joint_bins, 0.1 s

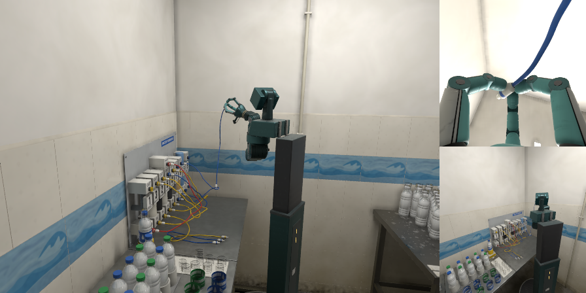R joints 55 66 136 36 -95 -46, 448 -201 773, 81 32 50, -47 85 23, 12, tips 0 -19 137, 10 6 135, -10 6 136. Torso joints 709. Base. Camera -641 1378 849, 57 -80 -20, -81 -59 1

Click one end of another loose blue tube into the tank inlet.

128 129 127 128 128 128 0 128 128 128 128 128 128 128 128 128 121 128 128 128
